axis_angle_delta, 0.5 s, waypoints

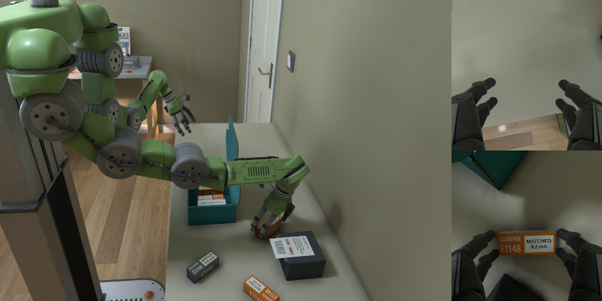R 616 -59 838, -15 19 -97, 78 63 0, 101, tips 18 -60 146, 18 57 146, -18 59 147, -18 -57 146. L 342 552 905, 49 -9 -86, -17 -99 0, 104, tips 18 61 147, 18 -60 147, -18 -60 146, -18 60 147. Base. Camera 379 -878 1604, 9 86 -50, 100 -9 2

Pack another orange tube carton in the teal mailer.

right position: -0.1 0.1 -1.2; rotation: -0.04 -1.00 -0.02 0.2; gripper: 7.8; thumb: 0.0 0.8 0.1; index: 0.0 -1.3 0.1; middle: 0.0 -1.3 0.1; ring: 0.0 1.2 0.1
left position: 0.0 0.0 0.0; rotation: 0.99 -0.13 -0.02 0.1; gripper: 10.5; thumb: 0.0 0.1 0.0; index: 0.0 0.0 0.0; middle: 0.0 0.0 0.0; ring: 0.0 0.1 0.0
base: 0.0 0.0 0.0
